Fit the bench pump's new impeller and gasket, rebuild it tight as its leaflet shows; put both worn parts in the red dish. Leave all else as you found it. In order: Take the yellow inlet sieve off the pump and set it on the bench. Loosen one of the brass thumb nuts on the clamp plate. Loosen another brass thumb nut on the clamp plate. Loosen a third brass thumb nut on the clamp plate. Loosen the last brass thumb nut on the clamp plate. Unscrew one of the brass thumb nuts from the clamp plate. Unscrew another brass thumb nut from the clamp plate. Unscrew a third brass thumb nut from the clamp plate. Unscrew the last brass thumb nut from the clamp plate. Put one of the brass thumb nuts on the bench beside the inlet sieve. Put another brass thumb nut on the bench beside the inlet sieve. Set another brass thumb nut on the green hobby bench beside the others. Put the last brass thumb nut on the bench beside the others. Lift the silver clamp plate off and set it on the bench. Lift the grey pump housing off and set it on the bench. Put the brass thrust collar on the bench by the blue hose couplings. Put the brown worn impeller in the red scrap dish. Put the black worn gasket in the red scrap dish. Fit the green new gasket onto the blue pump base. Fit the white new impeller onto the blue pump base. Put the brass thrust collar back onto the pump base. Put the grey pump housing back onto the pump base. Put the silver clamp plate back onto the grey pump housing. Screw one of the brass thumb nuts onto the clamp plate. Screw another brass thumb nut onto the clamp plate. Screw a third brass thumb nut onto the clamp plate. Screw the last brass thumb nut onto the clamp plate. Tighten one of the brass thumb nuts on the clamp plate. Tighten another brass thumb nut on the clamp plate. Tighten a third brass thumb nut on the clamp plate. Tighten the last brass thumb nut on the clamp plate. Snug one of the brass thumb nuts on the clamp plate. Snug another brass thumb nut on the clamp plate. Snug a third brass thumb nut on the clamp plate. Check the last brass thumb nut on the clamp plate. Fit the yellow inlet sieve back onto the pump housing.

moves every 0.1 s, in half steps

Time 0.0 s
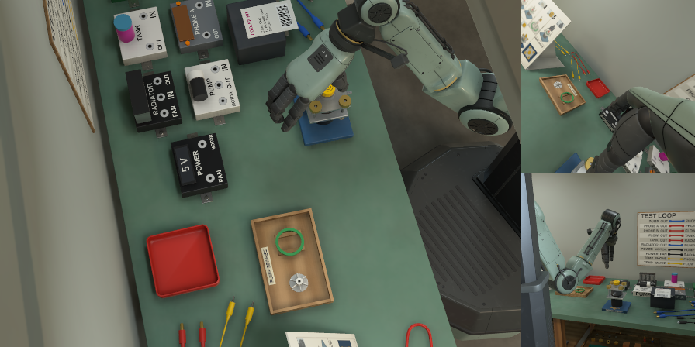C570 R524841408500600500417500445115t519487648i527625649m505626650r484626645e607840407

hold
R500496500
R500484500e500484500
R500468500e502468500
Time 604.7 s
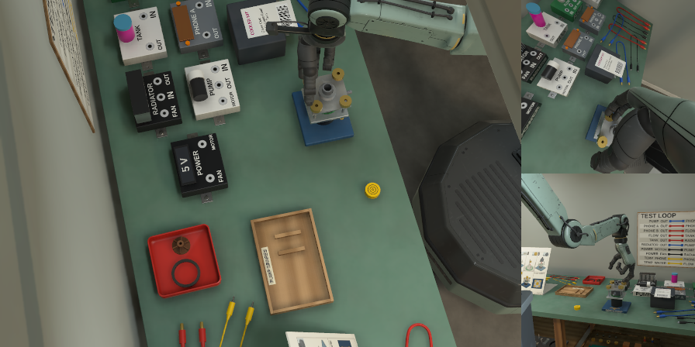C570 R523854426502584445498555584080t519507649i531606650m508606650r486548580e612794420

R514500499500426500500
R514500501500428500500
R516500503500428500500
R516500505500426500500
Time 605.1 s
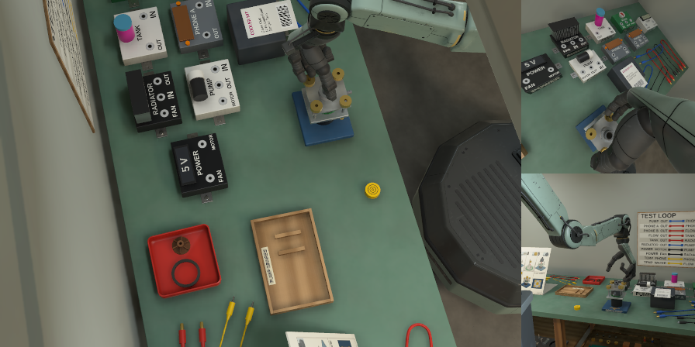C570 R528854427531584455453554570080t519507649i531606650m508606650r486548580e613794422

R513500507500426500500
R509500509498426500500
R509500511498426500500
R509500513500424500500
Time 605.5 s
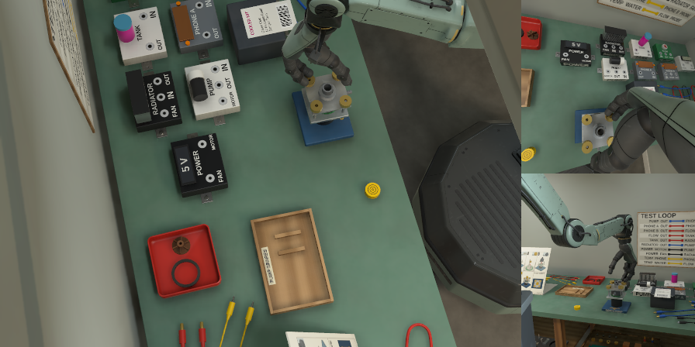C570 R531854430551584479423555532080t519507649i531606650m508606650r486548580e612793423

R507500515500424502500
R505498514500424502500
R503498514500424500500
R501500514500426500500
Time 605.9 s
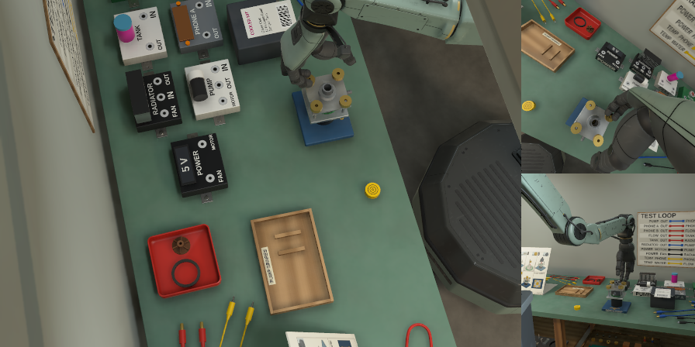C570 R532854435553584511418554483080t519507649i531606650m508606650r486548580e610792424

R499500516500426500500
R497500514500424500500
R493500513500422500500
R491500513500422498500
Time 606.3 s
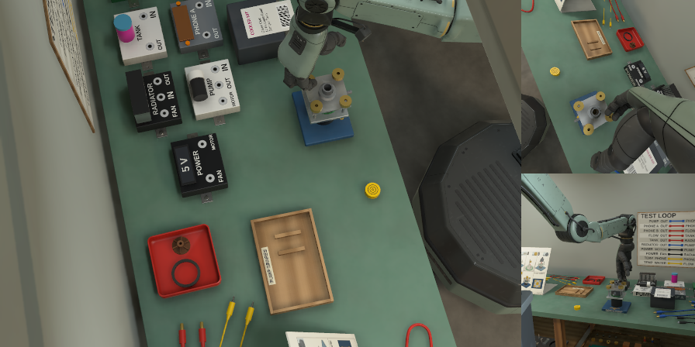C570 R530854439538584539441555440080t519507649i531606650m508606650r486548580e608789424

R489498511500422498500
R487500509498422500500
R487500507498422500500
R488500505500422500500
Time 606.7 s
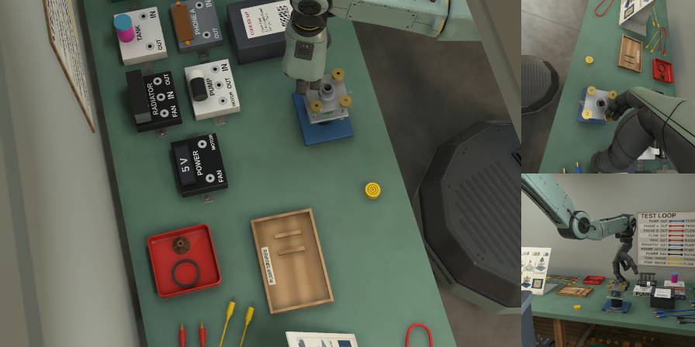C570 R526854442509584554487554417080t519507649i531606650m508606650r486548580e605787424

R486500503500422500500
R484500503500422500500
R484498499500422500500
R484498495500422500500
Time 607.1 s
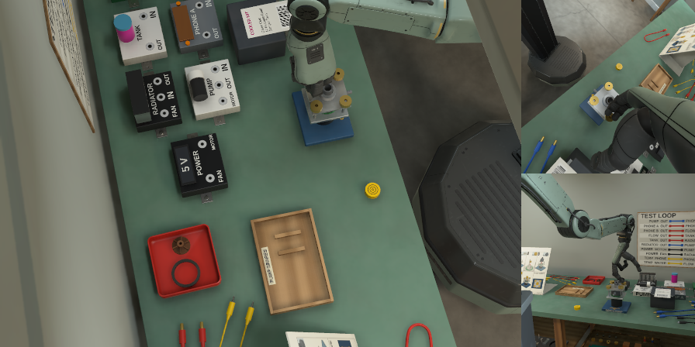C570 R521854441476584549537554425080t519507649i531606650m508606650r486548580e604786423

R484500495500422500500
R487500491500422500500
R489500489500422500500
R491502489500430500500
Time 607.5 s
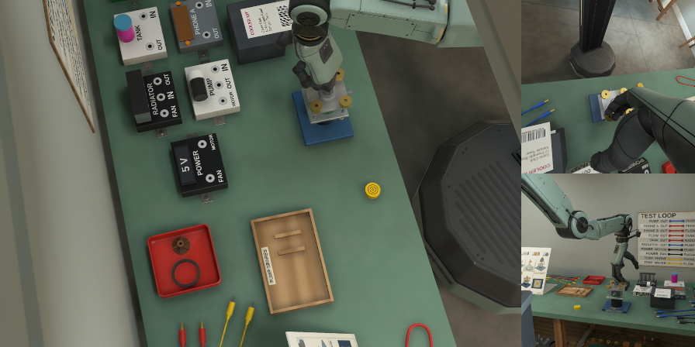C570 R517854438453584527573554458080t519507649i531606650m508606650r486548580e604787421

R495510493500458500500
R500516500500494500500
R505514507502536500500
R507514511502568500500
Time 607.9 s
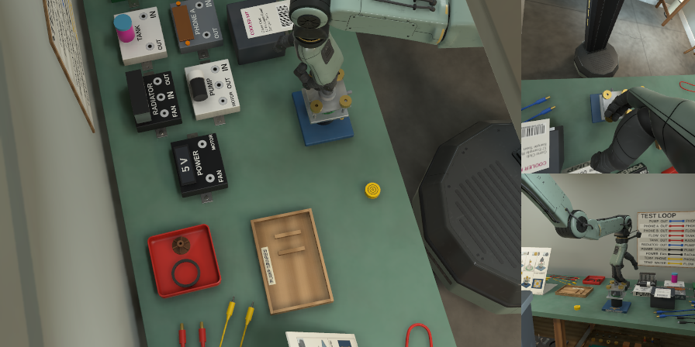C570 R518855439455584530570554454077t519507649i530602650m508605650r486548580e604786421

R509512513500580500500i500504499
R511510511500582502500
R513510509502582502500i500507499m500502501
R516508505502580502500i500507500
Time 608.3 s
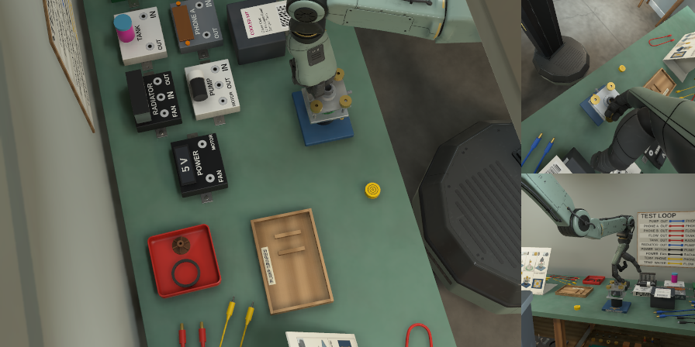C570 R522855442481584550531554422078t519507649i531602649m508605649r486548580e603785423

R516508503502580502500i500508500
R516510501502582500500i500508500m500502501
R516510499502582500500i500509500
R514510495502582500500
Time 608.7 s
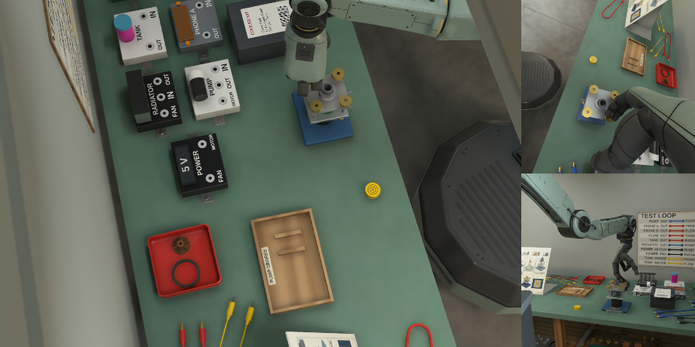C570 R526855441513584552480554418078t519507649i530603650m508605650r486548580e604786424

R515510493502582500500i501509500m500502501
R513510491502580500500i501510500
R511510489502580498500i501511499m500503500
R511512487502582498500
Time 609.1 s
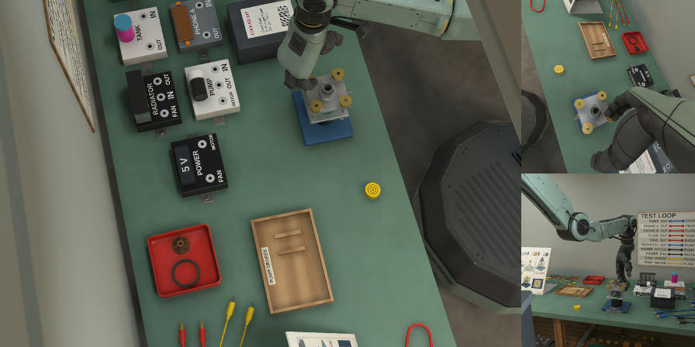C570 R530855439541584535437554444078t519507649i531603650m508605650r486548580e607788425

R509512487502582498500i501512499
R505510484502580498500
R503510484502578498500i501513499
R501512484502578498500
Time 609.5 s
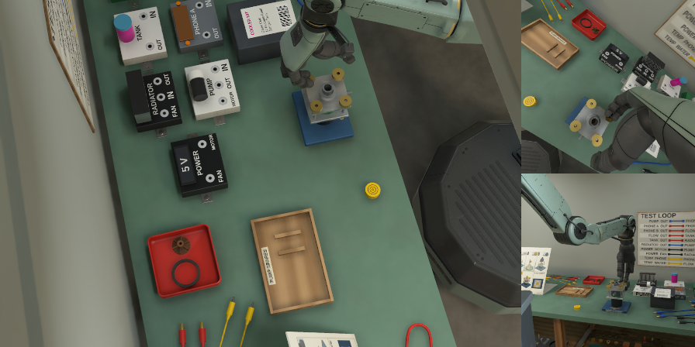C570 R532855434553584506416554489078t519507649i531603650m508606650r486548580e610791424

R497512484502578498500i501514499
R497512484502578496500
R493512485500578496500
R491512487500578498500i501515498
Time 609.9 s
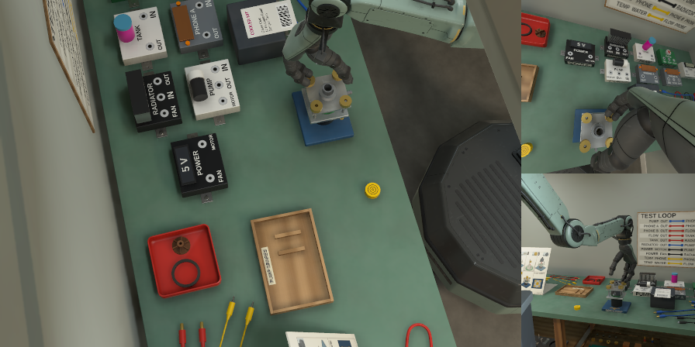C570 R531855430548584475425554538079t519507649i530603650m508606650r486548580e612793423

R491512487500578498500
R489512489500578496500
R487512493500576496500i502515498
R484512495498576498500i502515498
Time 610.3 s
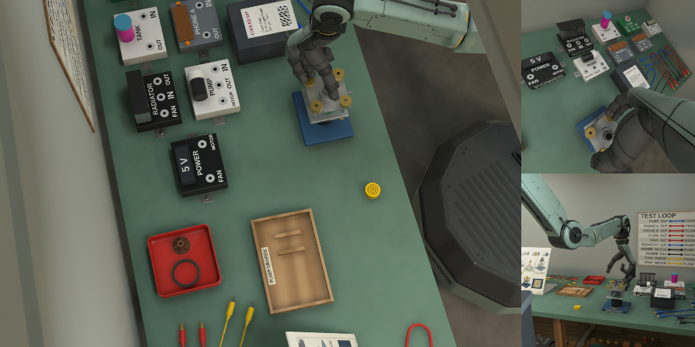C570 R527855426526585453458553573079t519507649i530604650m508606650r486548580e614795422

R484512497498576498500
R484512499498576498500i502516499m501501501
R484512501498576498500
R484512503498576498500
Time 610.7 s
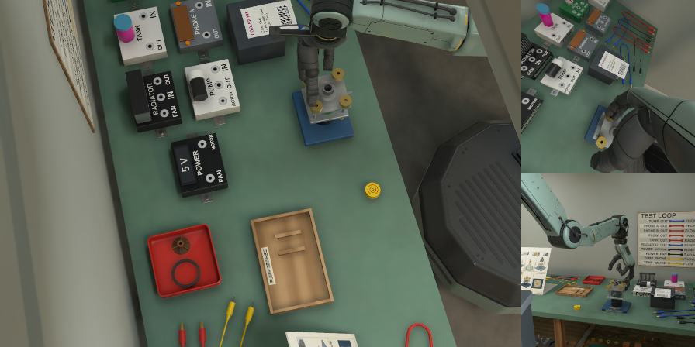C570 R523855426496584446504554584080t519507649i530605650m508607650r486548580e613794420

R486514505498576498500i503516498
R485514509498576498500m500501500
R487514511498578498500
R489514513498578500500m500500499
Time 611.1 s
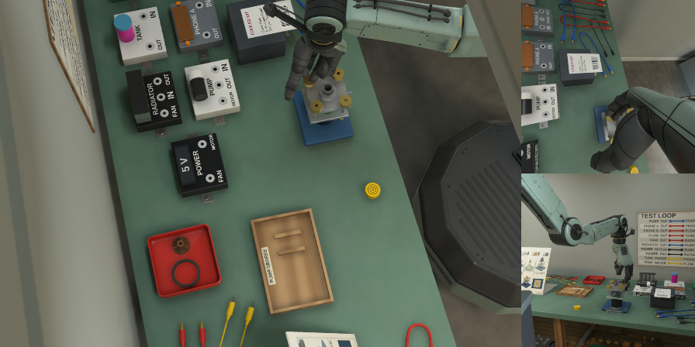C570 R518855428467584458550554568080t519507649i530605650m509607650r486548580e611792420

R491514513498578500500
R493514515498578500500i504516497
R497514516496578500500m500499500
R499514516498578500500
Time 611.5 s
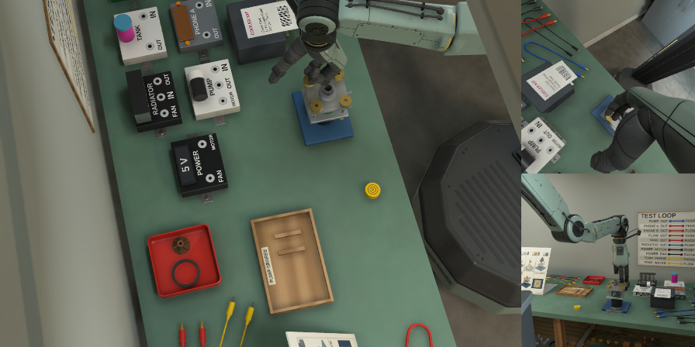C570 R516855432449584483579554528080t519507649i531606649m509606650r486548580e608790420

R501508516498562500500
R501498508498532500500
R504492504i502514499
Ri500505500
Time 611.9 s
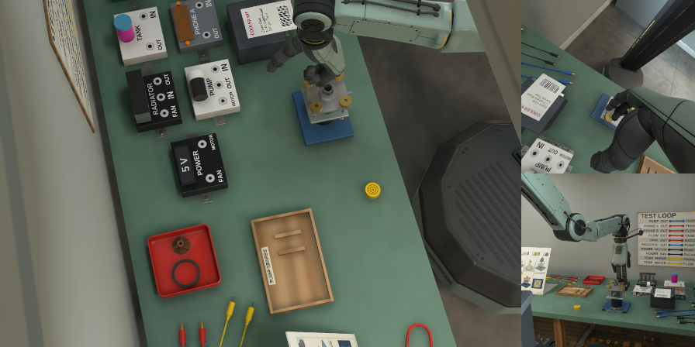C570 R516854434447584494584554510087t519507649i533621648m509606650r486548580e606789420

Ri498489502
Ri498486502
Ri498489501
R500500498500486500500
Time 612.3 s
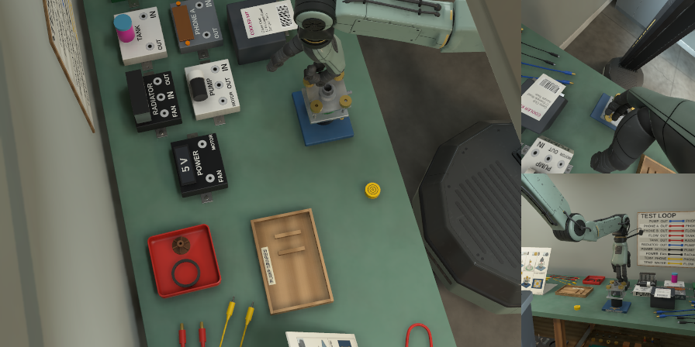C570 R516854433446584493583554512080t519507649i531607650m509606650r486548580e606789420

R501502492500454500500
R503504486500432500500
R505502484500426500500
R507500487500424502500
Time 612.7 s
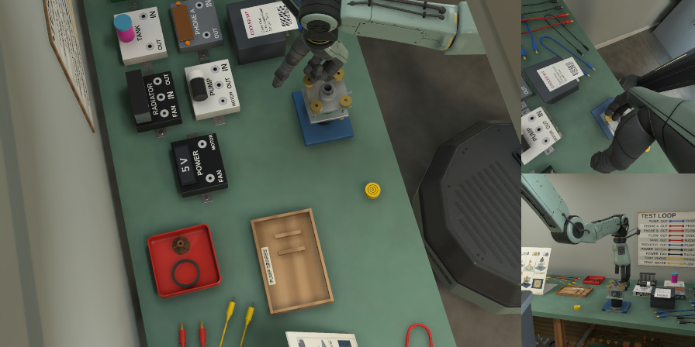C570 R517854430457584467567554551080t519507649i531606650m509606650r486548580e609791420

R507500487500424500500
R509500489500424500500
R511500491500426500500
R515502493500428500500
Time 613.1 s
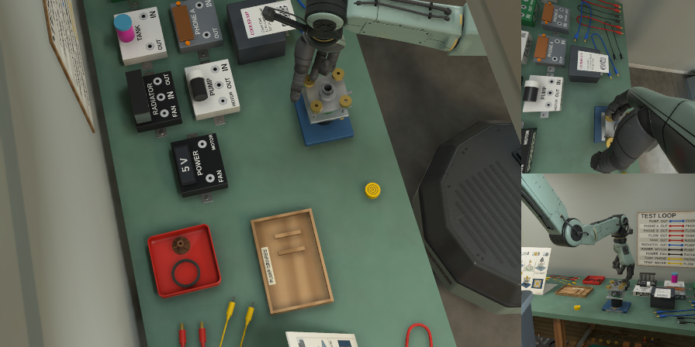C570 R520854426482584449528554579080t519507649i531606650m509606650r486548580e611793420

R515500493500426500500
R514500495498426500500
R514500499498428500500
R516500501500428500500
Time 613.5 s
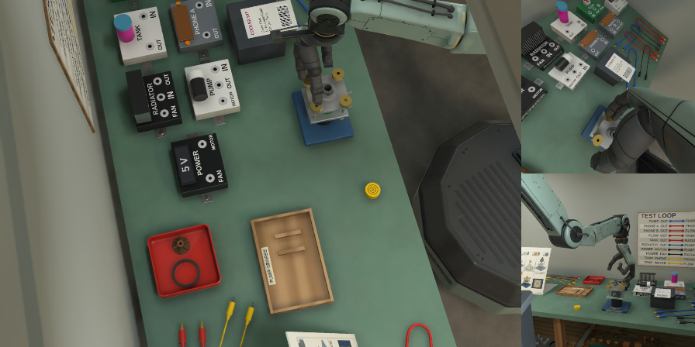C570 R525854426513584447481555582080t519507649i531606650m509606650r486548580e613794421

R516500503500426500500
R514500503500426500500
R514500505500428500500
R511500509500426500500
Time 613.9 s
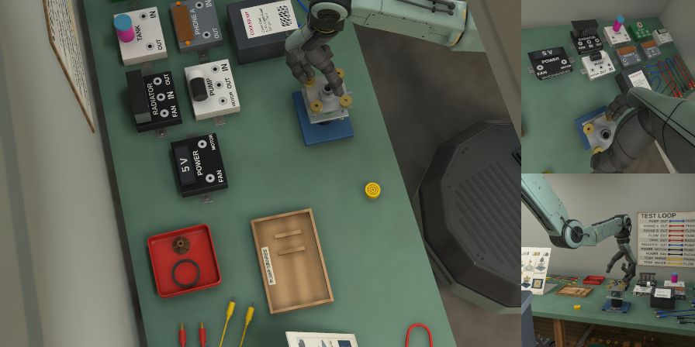C570 R529854428540584463439554558080t519507649i531606650m509606650r486548580e613794422

R511500511498424500500
R511500513498424500500
R507500513500426502500
R505498514500426502500
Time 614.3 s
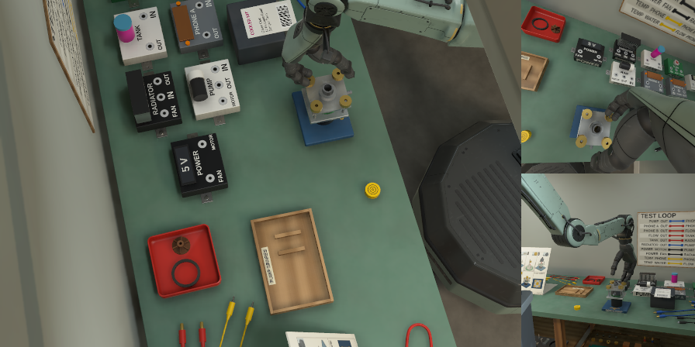C570 R532854432554584491417554514080t519507649i531606650m509606650r486548580e612793423

R505498514500424500500
R501500514500424500500
R499500514500424500500
R499500514500424500500
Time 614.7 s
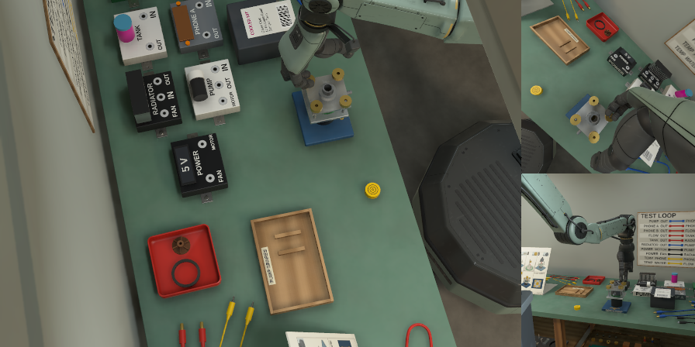C570 R532854436550584523424555466080t519507649i531606650m509606650r486548580e609791424

R495500514500424500500
R491500513500422500500
R489498513500422500500
R489500509500422498500
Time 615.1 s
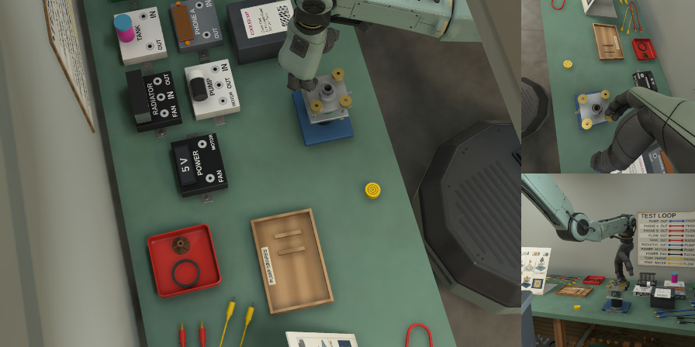C570 R529854441528584547457555428080t519507649i531606650m509606650r486548580e607788424

R487500509500422498500
R485500507500422500500
R486500503498422500500
R486500501498422500500
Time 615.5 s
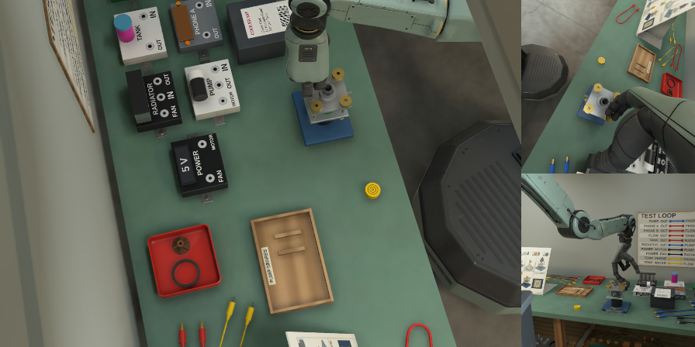C570 R524854442496584554506554416080t519507649i531606650m509606650r486548580e604786423

R484498501500422500500
R484498499500422500500
R484500495500422500500
R487500493500422500500
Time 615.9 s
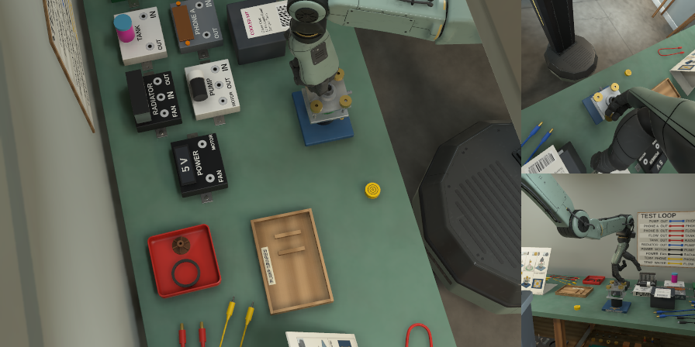C570 R519854441466584542553554435080t519507649i531606650m509606650r486548580e604786422

R489500491500422500500
R489500489500422500500
R493506491502444500500
R498514496502476500500
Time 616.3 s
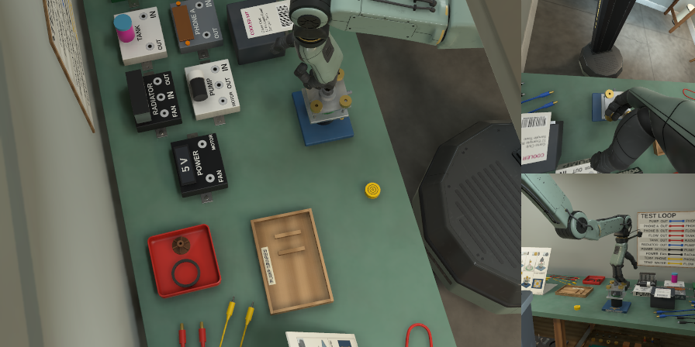C570 R517854438450584522576555466080t519507649i531606650m509606650r486548580e604787421

R504514502500516500500
R507512509500554500500
R509512511500576500500m499503500
R511510511500582500500i501505500
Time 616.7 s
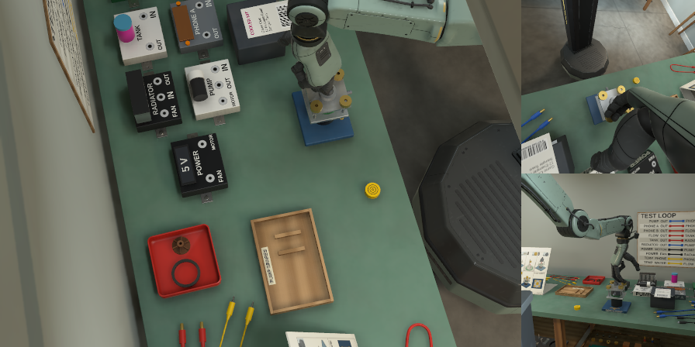C570 R519855440464584540558554439077t519507649i530601650m509604649r486548580e603786422

R511508509502582502500i501506500
R513508507502580502500i501507500m499503501
R516510503502580502500i501508500m499503501
R516510499502582500500i501508500
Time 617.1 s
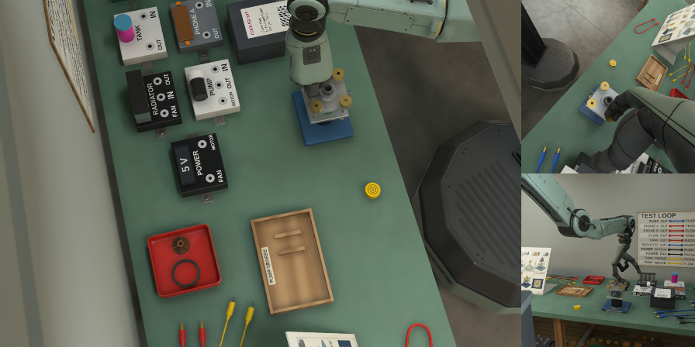C570 R523855442493584554512554417077t519507649i530602650m508605650r486548580e603785423

R516510499502582500500i501509500
R516510497502582502500i501510500m499504501
R515510493502582502500i501510500
R515510491502580500500i501511500
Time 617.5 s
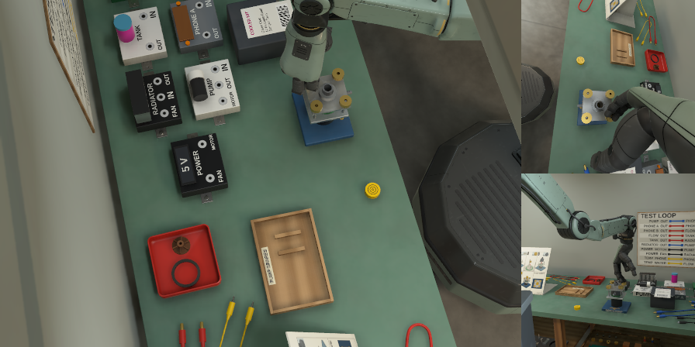C570 R528855441521584550468554422078t519507649i530602650m508605650r486548580e605787424

R511512489502580500500i501511499
R509512487502582498500i502512499
R509512487502582498500
R505512484502580500500i502513498m500504500
